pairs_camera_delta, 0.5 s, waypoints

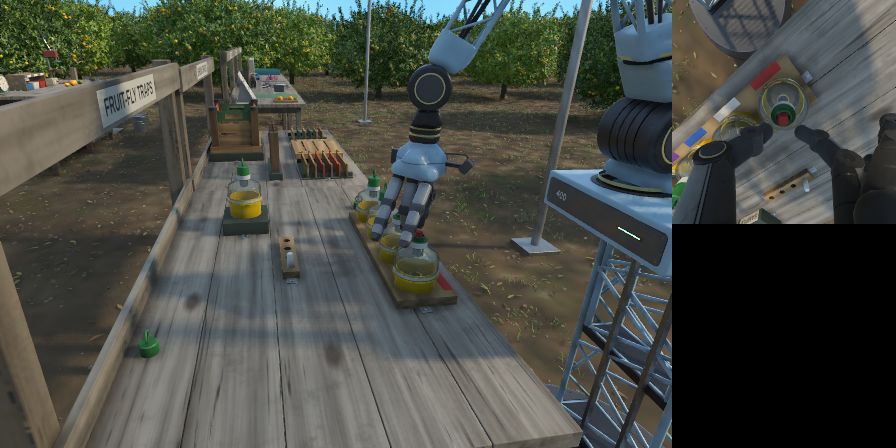R 167 -3 916, -4 92 38, -53 31 -79, 28, tips 0 -27 176, 30 122 159, 0 25 178, -30 121 160. Base. Camera 518, 1 -92 -39

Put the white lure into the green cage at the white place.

position x=-177 y=-3 z=+64 rotation rx=+0.4 ry=+0.4 rz=-1.0 grip=+1 thumb thumb_x=+0 thumb_y=+0 thumb_z=+0 index index_x=+0 index_y=+2 index_z=-2 middle middle_x=+0 middle_y=+0 middle_z=+0 ring ring_x=+0 ring_y=+4 ring_z=-3 | base forward=+0 left=+0 turn_left=+0.0
